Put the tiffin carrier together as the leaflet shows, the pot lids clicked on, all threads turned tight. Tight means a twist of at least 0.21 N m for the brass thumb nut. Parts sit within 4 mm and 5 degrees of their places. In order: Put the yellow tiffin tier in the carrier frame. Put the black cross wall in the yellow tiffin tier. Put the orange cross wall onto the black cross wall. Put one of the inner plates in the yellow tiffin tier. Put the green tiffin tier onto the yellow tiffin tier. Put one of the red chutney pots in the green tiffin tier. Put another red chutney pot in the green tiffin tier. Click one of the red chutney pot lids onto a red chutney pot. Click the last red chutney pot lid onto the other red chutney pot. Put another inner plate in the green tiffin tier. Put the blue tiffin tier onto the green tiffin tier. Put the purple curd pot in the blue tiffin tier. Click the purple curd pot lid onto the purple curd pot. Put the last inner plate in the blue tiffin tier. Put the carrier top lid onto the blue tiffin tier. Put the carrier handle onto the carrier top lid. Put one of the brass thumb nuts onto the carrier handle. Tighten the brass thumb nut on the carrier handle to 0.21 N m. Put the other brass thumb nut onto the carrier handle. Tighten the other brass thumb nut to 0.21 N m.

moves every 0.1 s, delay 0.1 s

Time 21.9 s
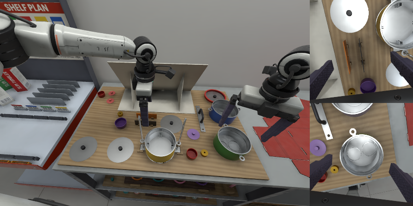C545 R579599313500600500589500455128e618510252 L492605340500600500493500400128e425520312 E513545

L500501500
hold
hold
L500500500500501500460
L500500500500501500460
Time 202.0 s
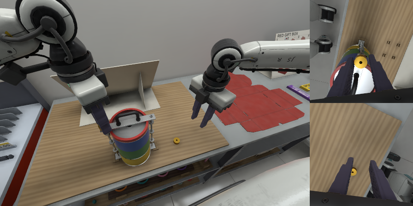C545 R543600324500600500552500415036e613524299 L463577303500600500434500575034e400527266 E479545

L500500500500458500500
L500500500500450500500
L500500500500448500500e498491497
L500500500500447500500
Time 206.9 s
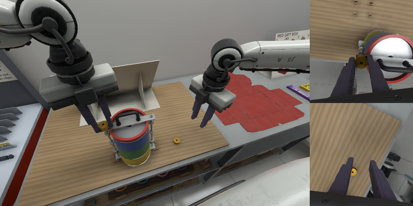C545 R543600324500600500552500415036e613524299 L463577303500600500591500541026e401508260 E479545

L500500500500552500500
L500500500500552500500
L500500500500553500500e500506502
L500500500500553500500
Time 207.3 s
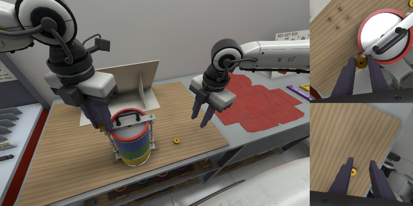C545 R543600324500600500552500415036e613524299 L463577303500600500593500464026e400513262 E479545

L500500500500553500500
L500500500500552500500
L500500500500552500500
L500500500500553500500
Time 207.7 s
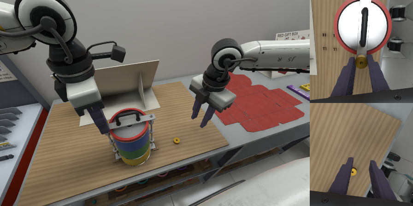C545 R543600324500600500552500415036e613524299 L463577303500600500540500408026e400517263 E479545

L500500500500553500500
L500499500500553500500e500503501
L500499500500553500500
L500499500500552500500
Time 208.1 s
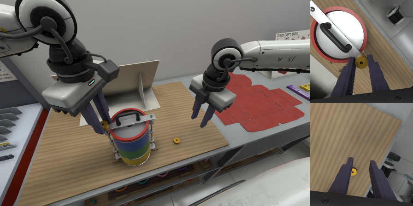C545 R543600324500600500552500415036e613524299 L463577303500600500462500408026e400520264 E479545

L500499500500552500500
L500499500500553500500
L500499500500553500500
L500499500500553500500
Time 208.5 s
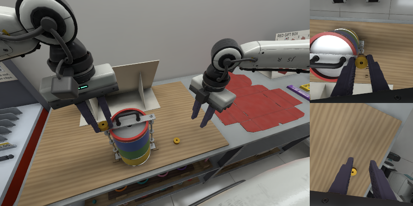C545 R543600324500600500552500415036e613524299 L463577303500600500407500462026e400523265 E479545

L500499500500553500500
L500499500500552500500
L500499500500552500500e501502501
L500499500500553500500
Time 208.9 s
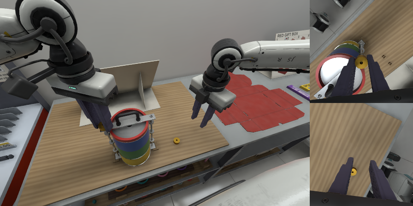C545 R543600324500600500552500415036e613524299 L463577303500600500408500539026e400526265 E479545

L500499500500541500500
L500499500500520500500
hold
hold
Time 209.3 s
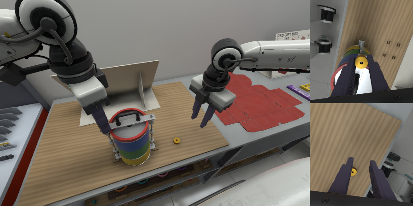C545 R543600324500600500552500415036e613524299 L463577303500600500436500577026e400527266 E479545

hold
hold
hold
L500498500
hold
hold
L500498500500500500510
L500498500500500500508
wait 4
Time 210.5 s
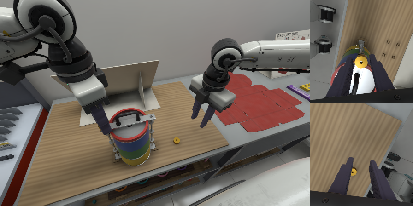C545 R543600324500600501552500415036e613524299 L463577303500600500436500577036e400527266 E479545

L500501500500488500500
L500500500500467500500
L500500500500453500500e498485496
L500500500500448500500e497480494
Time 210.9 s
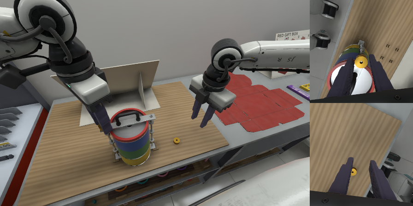C545 R543600324500600500552500415036e613524299 L463577303500600500420500560034e400526266 E479545

L500500500500447499500
L500500500500447499500
L500500500500448500500
L500500500500448500500e500490497
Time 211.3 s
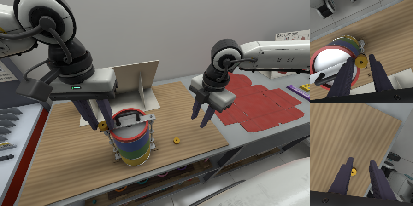C545 R543600324500600500552500415036e613524299 L463577303500600500401500486034e400520264 E479545

L500500500500447500500
L500500500500447500500
L500500500500448499500
L500500500500448499500
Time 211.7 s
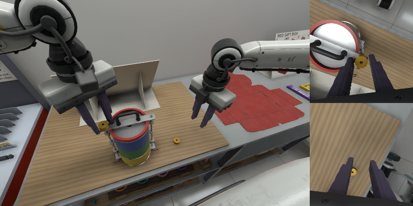C545 R543600324500600500552500415036e613524299 L463577303499600500441500420034e400516263 E479545

L500500500500447500500
L500500500500447500500e502488497
L501500500500448500500
L500499500500448500500
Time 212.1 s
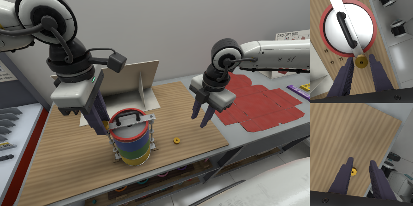C545 R543600324500600500552500415036e613524299 L463577303500600500516500401034e400513262 E479545

L500500500500447500500
L500500500500447500500
L500500500500448500500e502488496
L500499500500448500500
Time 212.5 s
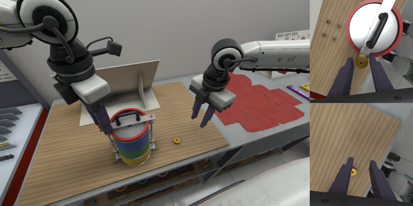C545 R543600324500600500552500415036e613524299 L463577303500600500581500442034e401509261 E479545

L500500500500447500500
L500500500500447500500
L500500500501448500500
L500500500500448500500e504486495
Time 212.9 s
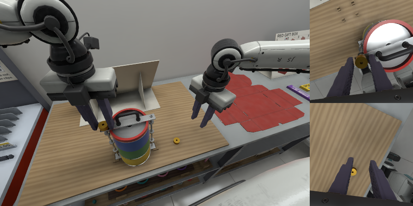C545 R543600324500600500552500415036e613524299 L463577303500600500599500517034e402504259 E479545

L500500500500447500500
L500500500500447500500
L500500499500448500500
L500500500500448500500
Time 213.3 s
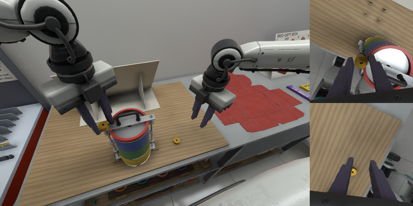C545 R543601324500600500552500415036e613524299 L463577303500600500549500587034e405497257 E479545

L500500500500448500500
L500500500500447500500
L500500500500459500500
L500500500500480500500
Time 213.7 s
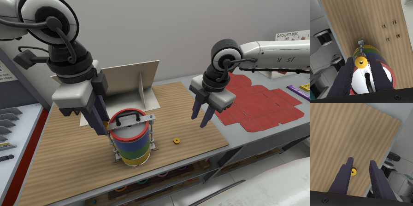C545 R543601324500600500552500415036e613524299 L463577303500600500474500597034e408492255 E479545

hold
hold
hold
hold
hold
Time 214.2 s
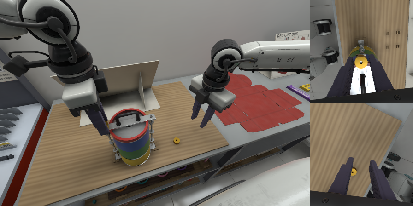C545 R543601324500600500552500415036e613524299 L463577303500600500465500594034e408492255 E479545

hold
hold
L500501500500500500476
hold
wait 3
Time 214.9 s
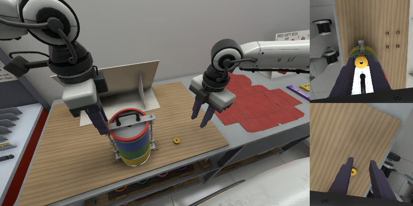C545 R543601324500600500552500415036e613524299 L463577303500600500465500594027e408492255 E479545

hold
L500500500500512500500e500501500
L500500500500533500500
L500500500500547500500
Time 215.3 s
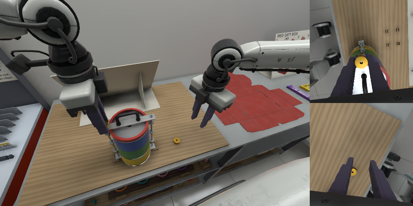C545 R543600324500600500552500415036e613524299 L463577303500600500478500598027e408492255 E479545

L500499500500551500500
L500499500500552500500
L500499500500552500500
L500499500500552500500
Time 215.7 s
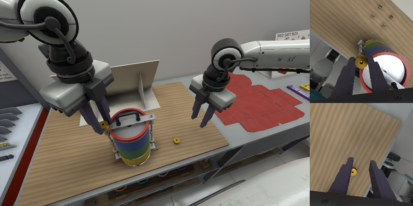C545 R543600324500600500552500415036e613524299 L463577303500600500552500585027e405498257 E479545

L500499500500552500500e496510503
L500499500500552500500
L500499500500552500500
L500499500500552500500
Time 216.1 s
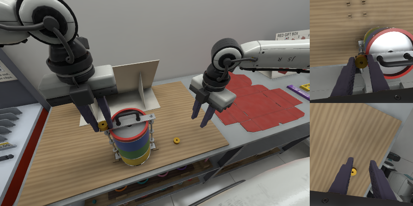C545 R543600324500600500552500415036e613524299 L463577303500600500597500524027e403503259 E479545

L500499500500552500500
L500499500500552500500
L500499500500552500500e499507503
L500499500500552500500
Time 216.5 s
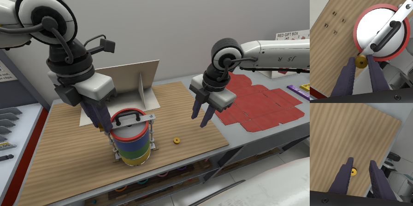C545 R543600324500600500552500415036e613524299 L463577303500600500585500448027e401508260 E479545

L500499500500552500500
L500499500500552500500
L500499500500552500500
L500499500500552500500
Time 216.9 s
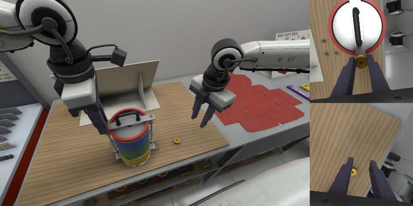C545 R543600324500600500552500415036e613524299 L463577303500600500524500403027e400513262 E479545

L500499500500552500500e499505501
L500499500500552500500
L500499500500552500500
L500499500500552500500
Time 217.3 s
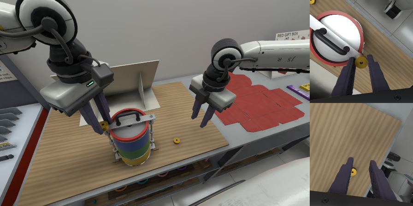C545 R543600324500600500552500415036e613524299 L463577303500600500449500414027e400516263 E479545

L500499500500552500500
L500499500500552500500
L500499500500552500500e500503501
L500499500500552500500
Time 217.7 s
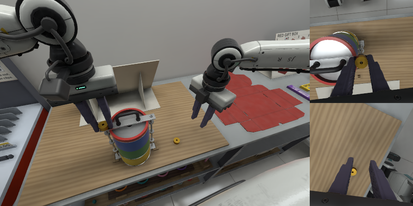C545 R543600324500600500552500415036e613524299 L463577303500600500403500476027e400520264 E479545

L500499500500552500500
L500499500500552500500
L500498500500552500500
L500498500500540500500
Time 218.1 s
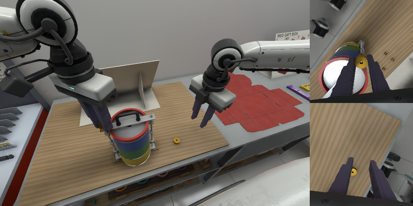C545 R543600324500600500552500415036e613524299 L463577303500600500414500551027e400523265 E479545

L500498500500520500500
hold
hold
hold
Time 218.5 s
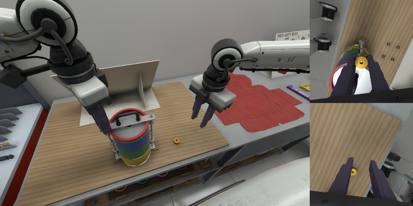C545 R543600324500600500552500415036e613524299 L463577303500600500431500572027e400524265 E479545

hold
hold
L500497500
hold
hold
L500496500500500500510
L500496500500500500507
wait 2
L500501499500488500500
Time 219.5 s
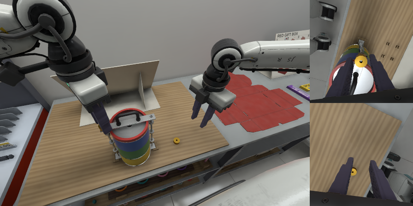C545 R543600324500600501552500415036e613524299 L463576303500600500431499572036e400524265 E479545

L500502500500467500500
L500501500500453500500e498493497
L500500499500449499500
L500500500500448499500
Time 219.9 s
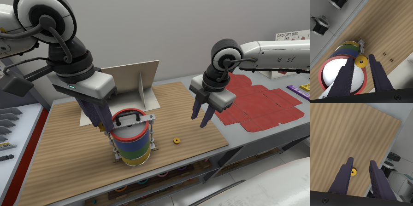C545 R543600324500600500552500415036e613524299 L463576303500600501404499529034e400522264 E479545

L500501500499448500500
L500501500499448500500
L500500500500448500500e500490497
L500499500500448500500
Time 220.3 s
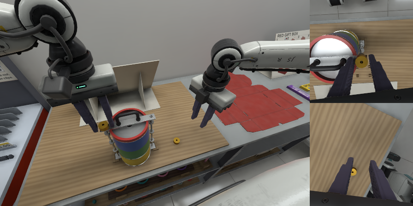C545 R543600324500600500552500415036e613524299 L463577303500600500412500453034e400519264 E479545

L500499500500448500500
L500500500500448500500
L500500500500448499500
L500500500500448499500
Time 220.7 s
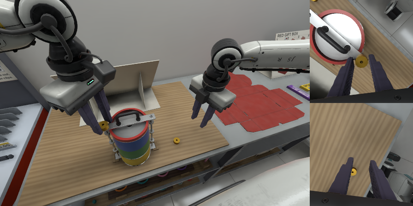C545 R543600324500600500552500415036e613524299 L463576303500600500471500404034e400515263 E479545

L500500500500448500500e501489497
L500500500500448500500
L500500500500448500500
L500500500500448500500
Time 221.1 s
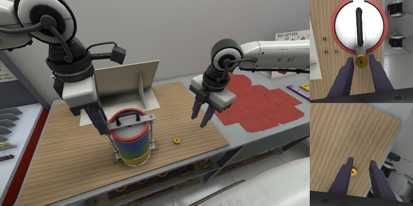C545 R543601324500600501552500415036e613524299 L463577303500600500547500412034e400512262 E479545

L500500500500448500500
L500500499500448500500e503487496
L500499500500448500500
L500500500500448500500
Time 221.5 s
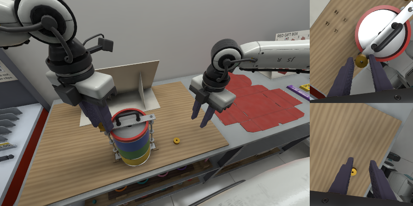C545 R543601324500600500552500415036e613524299 L463577303500600500596500471034e401508260 E479545

L500500500500448500500
L500500500500448500500
L500500500500448500500
L500500500500448500500e506485495
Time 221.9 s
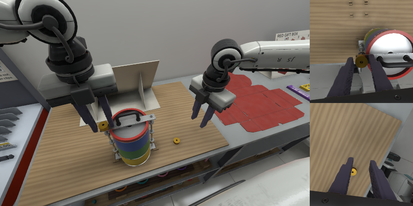C545 R543601324500600500552500415036e613524299 L463577303500600500588500547034e402503259 E479545

L500500500500448500500
L500500500500448500500
L500500500500448500500
L500500500500448500500
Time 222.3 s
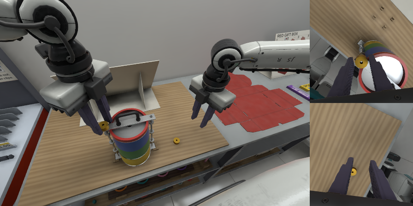C545 R543600324500600500552500415036e613524299 L463577303500600500529500596034e405497257 E479545

L500500500500449500500
L500500500500460500500
L500499500500480500500
hold
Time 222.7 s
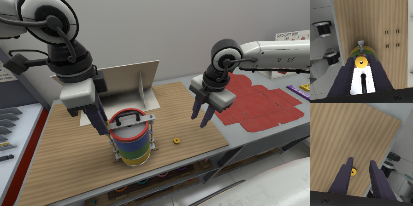C545 R543600324500600500552500415036e613524299 L463577303500600500465499594034e408492255 E479545

L500500500
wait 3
L500502500
hold
hold
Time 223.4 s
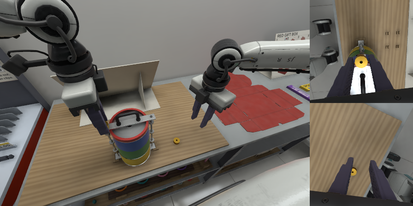C545 R543600324500600500552500415036e613524299 L463577303500600500464499593034e408492255 E479545

hold
L500500500500500500476
hold
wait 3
L500500500
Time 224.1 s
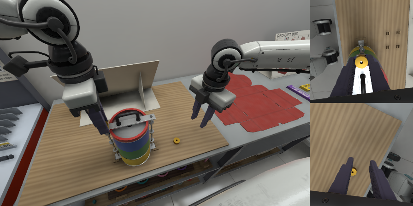C545 R543600324500600500552500415036e613524299 L463577303500600500464500593027e408492255 E479545

L500500500500510500500
L500500500500531500500
L500500500500546500500e494510504
L500500500500551500500
